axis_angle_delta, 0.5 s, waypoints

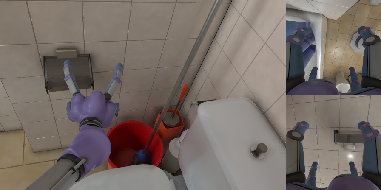R 723 -225 685, 85 44 -27, -15 71 68, 195, tips 0 -110 179, 109 0 179, 0 109 179, -109 0 179. L 603 258 819, 0 0 -100, 0 -100 0, 195, tips 0 110 179, 110 0 179, 0 -110 179, -110 0 179. Camera 284 -478 1272, 63 13 -76, 37 -92 16

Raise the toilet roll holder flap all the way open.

right position: 0.3 0.4 -0.4; rotation: 0.32 -0.53 -0.78 1.5; thumb: 0.0 0.0 0.0; index: 0.0 0.0 0.0; middle: 0.0 0.0 0.0; ring: 0.0 0.0 0.0
left position: 0.0 0.0 0.0; rotation: -0.96 0.23 0.16 0.1
